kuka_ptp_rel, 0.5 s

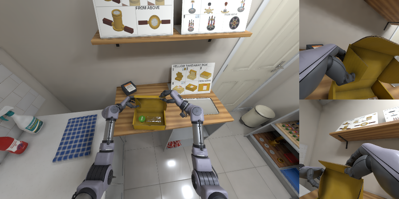R joints 31 3 89 75 -53 -28, 674 -77 268, 33 82 -46, 64 17 75, 0, tips 15 39 124, 21 52 125, 5 52 125, -11 51 122, -28 48 109. L joints 34 -1 74 51 -55 11, 705 91 163, 14 -85 -51, -98 -6 -17, 33, tips 14 -26 123, 23 -72 125, 5 -75 125, -13 -75 122, -34 -76 110. Torso joints 652. Base. Head 0 50. Camera 237 0 766, 64 0 -77, 0 -100 0

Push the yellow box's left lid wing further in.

R: PTP_REL {A1 0.02, A2 0.01, A3 -0.01, A4 -0.08, A5 -0.06, A6 0.18}
L: PTP_REL {A1 1.13, A2 -0.36, A3 -1.89, A4 0.02, A5 0.58, A6 -0.62}
L: GRIP(25.5)
L: SET_thumb({thumb_x -0.4, thumb_y 4.3, thumb_z 1.7})
L: SET_index({index_x 0.4, index_y -0.2, index_z 0.2})
L: SET_middle({middle_x 0.0, middle_y 2.1, middle_z 0.1})
L: SET_ring({ring_x 0.7, ring_y 6.4, ring_z 0.0})
L: SET_little({little_x 0.7, little_y 5.1, little_z 0.0})
